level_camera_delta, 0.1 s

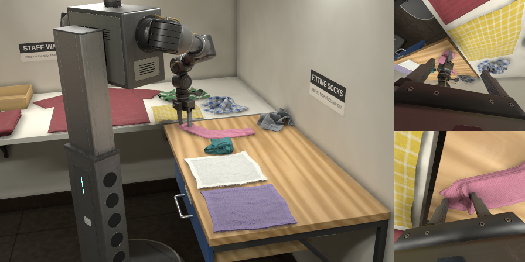R -84 789 2101, 4 100 -4, 71 -5 -70, 54. L -258 603 2252, 50 82 -27, 48 0 88, 109. Base. Camera 1608, -1 37 93, 100 3 0

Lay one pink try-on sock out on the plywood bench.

R500506500500500500500 L500500500
